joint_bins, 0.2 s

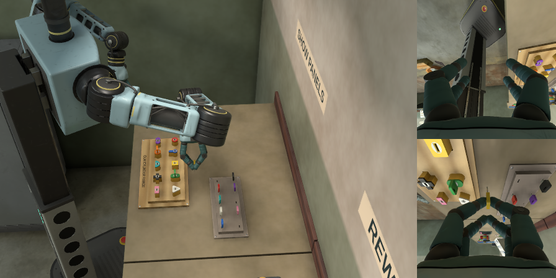R joints 75 41 -109 112 -106 95 -75, 325 -224 105, -22 -42 -88, 88 -48 1, 0, tips 19 -5 130, 19 10 131, -19 6 130, -19 -4 130. L joints 62 78 -97 136 -94 65 9, 230 188 134, -30 -31 -90, 72 -70 0, 64, tips 18 40 131, 19 -40 131, -19 -40 131, -19 40 131. Torso joints 850. Base. Camera -209 -1192 1255, 38 62 -68, 85 -53 -1

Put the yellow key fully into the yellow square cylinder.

121 103 132 124 133 133 149 1 128 128 128 128 128 128 128 128 128 128 128 128 128 128 128 128 128 128 128 148 128 128 128 128 128 128 128 128 128 128 128 128 128 128 128 128
